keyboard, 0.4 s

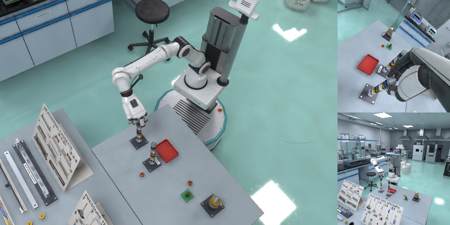R -52 1544 941, 1 100 1, 57 0 -82, 20, tips 21 44 176, 35 85 179, 8 86 178, -14 59 81, -31 58 73. Base. Camera 1805, 6 84 54, 100 -8 0

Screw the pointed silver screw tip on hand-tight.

> e31 x15 ring 0 2 -1 little -1 1 -1
